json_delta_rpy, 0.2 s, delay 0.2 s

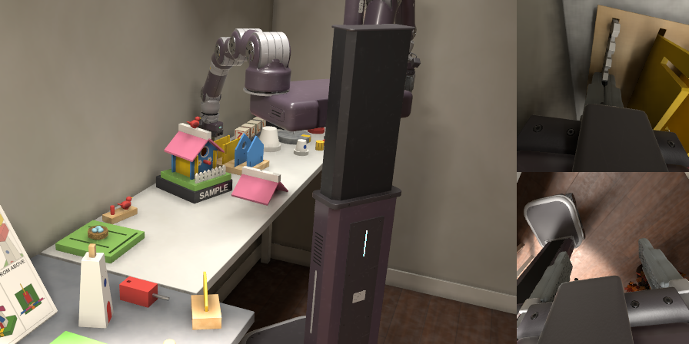R 192 -437 294, 0 -1 -100, 0 -100 1, 94. L 580 112 35, 4 2 -100, -87 -50 -4, 5. Base. Camera -1333 1049 734, 80 -49 -34, -51 -86 4

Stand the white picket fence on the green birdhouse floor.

{"left": {"position": {"x": -7.7, "y": 2.3, "z": 29.0}, "grip": 0.00}}
